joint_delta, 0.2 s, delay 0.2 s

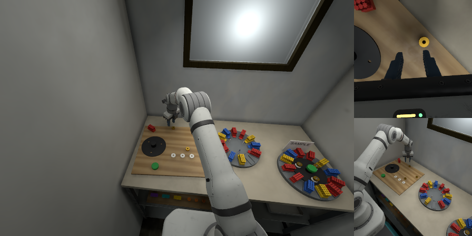R joints -22 60 65 3 50 -31, 717 274 104, 7 8 -99, 77 -63 0, 37. Torso joints 589. Base. Camera 6 159 807, 73 7 -67, 10 -99 0

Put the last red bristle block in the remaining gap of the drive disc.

R422592321508572529500
